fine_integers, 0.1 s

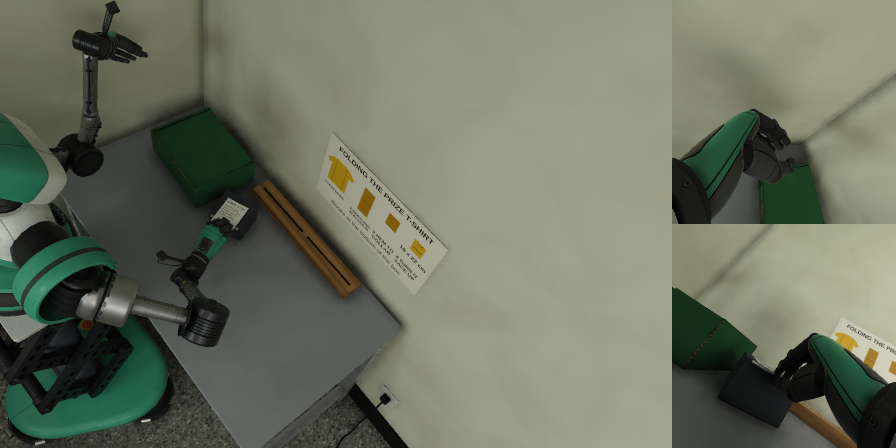R 506 -115 81, 82 28 -49, 46 18 87, 0, tips 15 39 123, 21 52 126, 4 53 125, -13 50 122, -28 49 109. L 543 311 433, 75 -22 -63, -6 -96 27, 20, tips 15 -29 124, 21 -64 125, 4 -65 125, -12 -65 121, -28 -68 110. Base. Camera -82 -816 1534, 50 27 -82, 70 -69 19
50636,-11521,8117,13188,18823,10779,0,1529,3907,12325,2095,5209,12551,360,5256,12454,-1267,4998,12201,-2759,4892,10920,54333,31091,43326,26106,891,11860,2032,1505,-2922,12414,2075,-6436,12481,426,-6472,12496,-1248,-6544,12125,-2773,-6764,10951,0,0,0

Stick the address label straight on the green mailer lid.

50637,-11523,8158,13325,18951,10696,13,1641,5126,11825,2009,4283,12161,405,4938,12295,-1222,4655,12047,-2756,4954,10919,54389,31097,43308,26106,892,11860,2019,1525,-2934,12494,2074,-6433,12468,424,-6470,12492,-1251,-6593,12130,-2759,-6799,10948,-13,-1,0
